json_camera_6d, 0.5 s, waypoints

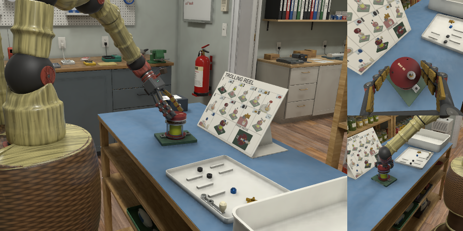R 7 -16 1457, 62 79 -4, -41 27 -87, 91. Camera 553, 2 -95 -30
{"arm": {"position": [0.007, -0.016, 1.457], "rotation": [0.674, -0.556, -0.486, -0.406, 0.270, -0.873], "gripper": 0.091}}

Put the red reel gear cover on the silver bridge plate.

{"arm": {"position": [0.007, -0.013, 1.457], "rotation": [0.678, -0.555, -0.481, -0.401, 0.268, -0.876], "gripper": 0.085}}
